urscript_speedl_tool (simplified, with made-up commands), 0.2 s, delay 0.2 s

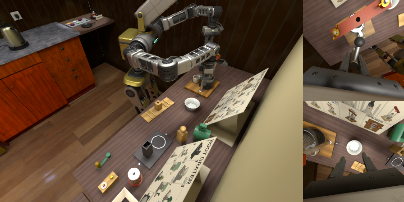R 297 600 741, 0 100 0, -13 0 -99, 50. L 387 521 1060, 0 100 0, -99 0 -14, 23. Base. Camera 846, -3 72 70, 100 4 0

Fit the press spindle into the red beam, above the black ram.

right: speedl(in_tool([0.000, 0.000, 0.000, 0.00, 0.00, 0.00]), a=5)
right: rq_move(139)
left: speedl(in_tool([0.097, 0.033, -0.044, 0.00, 0.01, -1.46]), a=5)
left: rq_move(225)
set_base([0.000, 0.000, 0.00])
